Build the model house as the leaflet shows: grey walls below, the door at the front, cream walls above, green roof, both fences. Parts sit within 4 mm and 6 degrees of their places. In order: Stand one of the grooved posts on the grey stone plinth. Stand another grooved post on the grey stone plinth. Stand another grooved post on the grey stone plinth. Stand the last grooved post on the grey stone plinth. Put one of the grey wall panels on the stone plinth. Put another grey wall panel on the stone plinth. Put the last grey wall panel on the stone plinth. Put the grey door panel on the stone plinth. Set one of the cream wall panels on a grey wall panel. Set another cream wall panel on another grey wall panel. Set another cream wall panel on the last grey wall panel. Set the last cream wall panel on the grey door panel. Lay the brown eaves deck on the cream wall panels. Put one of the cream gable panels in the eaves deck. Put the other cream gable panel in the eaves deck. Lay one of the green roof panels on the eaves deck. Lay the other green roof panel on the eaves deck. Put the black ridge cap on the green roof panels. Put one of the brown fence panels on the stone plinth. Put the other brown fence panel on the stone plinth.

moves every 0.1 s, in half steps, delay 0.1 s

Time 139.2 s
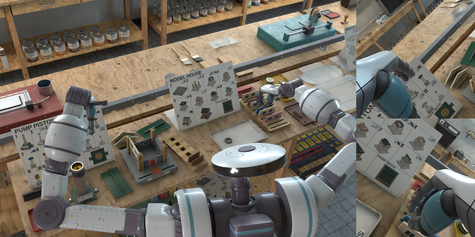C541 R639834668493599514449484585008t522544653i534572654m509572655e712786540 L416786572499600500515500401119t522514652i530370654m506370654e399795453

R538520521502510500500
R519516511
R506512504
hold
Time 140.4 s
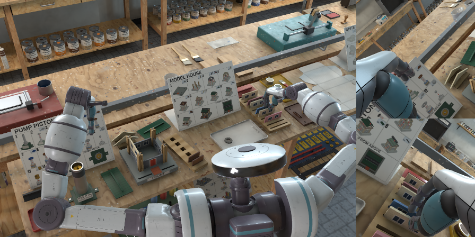C541 R646843673494599514455484588008t522544653i534572654m509572655e711789540 L415787572499600500515500401119t522514652i530370654m506370654e399795453

R502520498
R502510498e502496498
R500504498
hold
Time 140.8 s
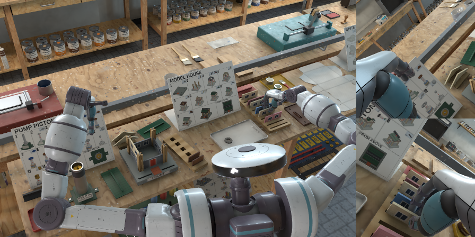C541 R646846672494599515455484588008t522544653i534572654m509572655e712789540 L416787572499600500515500401119t522514652i530370654m506370654e399795453

hold
hold
Rt500503500i500498500m500497500
Rt500506500i500496500m500495500
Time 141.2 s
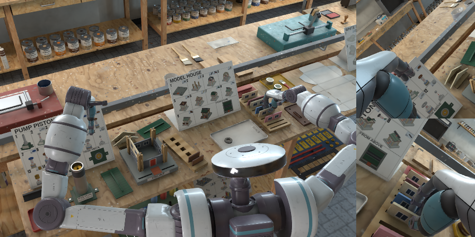C541 R646846672494599515455484588007t522545653i534571654m509572655e712789540 L415786572499600500515500401119t522514652i530370654m506370654e399795453

Rm500494500
Rt500502499i500499500m500499499
Rt500506498i499498499m499497498
Rt501512496i499496498m499495497
Rt501515495i499495498m499493497
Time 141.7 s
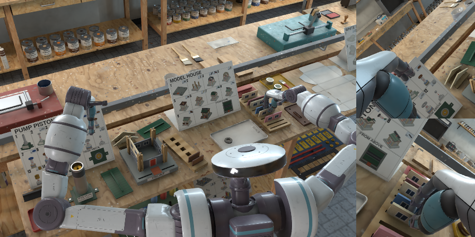C541 R646846672494599515455484588002t521547654i533569654m509569655e712789540 L415786572499600500515500401119t522514652i530370654m506370654e399795453

hold
Ri499494498
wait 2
R500498500
R500492500
R500488500
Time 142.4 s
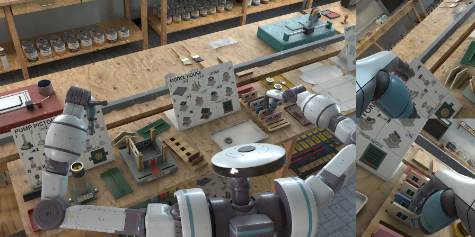C541 R646845672494599515455484588001t521548653i534569654m509569655e712789540 L415786572499600500515500401119t522514652i530370654m506370654e399795453

R500484500
R500482500
R498478500
R485472493
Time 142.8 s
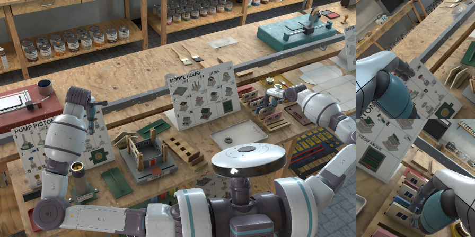C541 R646842672494599514455484588001t521548653i534569654m509569655e712788540 L415786572499600500515500401119t522514652i530370654m506370654e399795453

R469468482
R450470471
R437472462498500498500e500480498
R423470455e496476502
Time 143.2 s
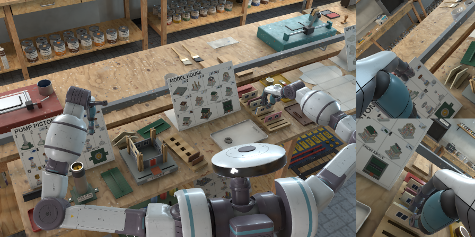C541 R638836668494599515455484588001t521548653i534569654m509569655e712785540 L416786572499600500515500401119t522514652i530370654m506370654e399795453

R412470450e492478507
R408474448e491484509
R408474448498498500500e487484513
R408476446e485486515
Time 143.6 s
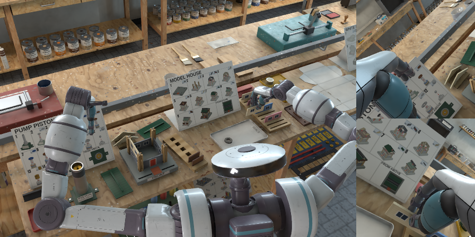C541 R620830658494599514455485588001t521548653i534569654m509569655e710781541 L415787572499600500515500401119t522514652i530370654m506370654e399796454

R408478446e479484519
R408478448e475480522
R408478448498500498500e470478526
R406480448e464480531
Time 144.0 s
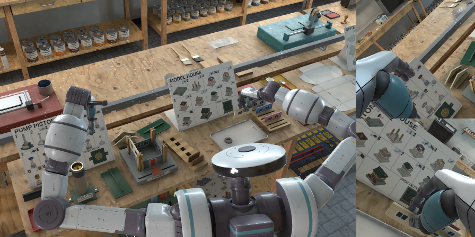C541 R598824645495599514454486588001t521548653i534569654m509569655e705777546 L416786572499600500515500401119t522514652i530370654m506370654e399795453

R404480451498498500500e458478533
R404476453498498500500
R406478452
R405478455e444478538
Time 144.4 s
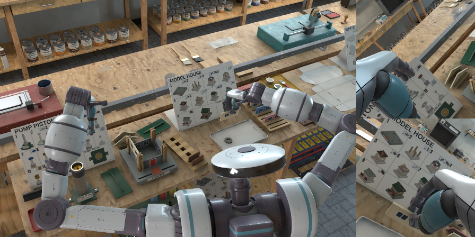C541 R580820636495599512454487588001t521548653i534569654m509569655e696773553 L415787572499600500515500401119t522514652i530370654m506370654e399796454

R403478455498498500500e441476538
R403478457e433474539
R403480457e428470537
R401480459
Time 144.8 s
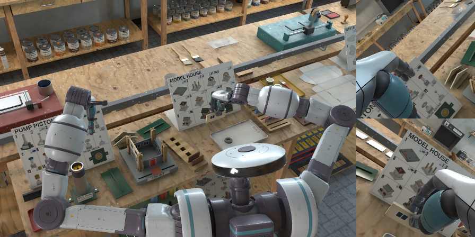C541 R559816627495599512453487588001t521548653i534569654m509569655e682768561 L416787572499600500515500401119t522514652i530370654m506370654e399796454

R401478461
R401480463498500500500e414476534
R399478463e412466528
R399478465
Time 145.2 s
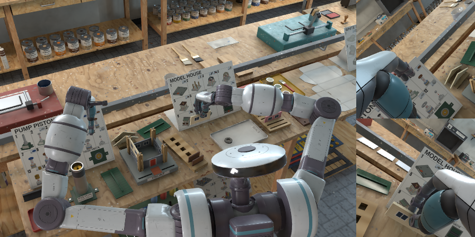C541 R538811619495599511453488588001t521548653i534569654m509569655e665762568 L416786572499600500515500401119t522514652i530370654m506370654e399796454

R399478465
R399478467500498498500e403478521
R398480469e401472515
R398480469500500500500e401476511
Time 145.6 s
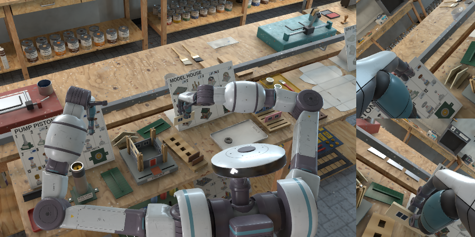C541 R516807611496599510453489587001t521548653i534569654m509569655e644757572 L416786572499600500515500401119t522514652i530370654m506370654e399796454

R398480469e400480507
R398484469e402482503
R396486469e398486499
R396492469500498500500e398494497
